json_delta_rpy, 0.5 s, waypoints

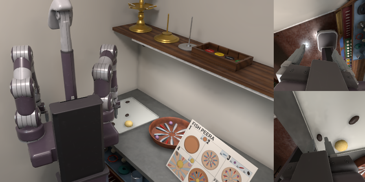R 274 -332 58, 0 0 -100, 6 -100 0, 35. L 293 128 136, -1 0 -100, -26 -97 0, 94. Base. Camera -1173 246 1118, 78 -40 -48, -45 -89 3

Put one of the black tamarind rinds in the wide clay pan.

{"right": {"position": {"x": 0.0, "y": 0.0, "z": -28.0}, "rotation": {"roll": 0.1, "pitch": 0.2, "yaw": 3.6}, "grip": 0.33}, "left": {"position": {"x": -0.2, "y": 0.2, "z": -0.1}, "rotation": {"roll": 0.2, "pitch": -0.1, "yaw": 0.7}}, "base": {"forward": 0.0, "left": -0.1, "turn_left": 0.0}}
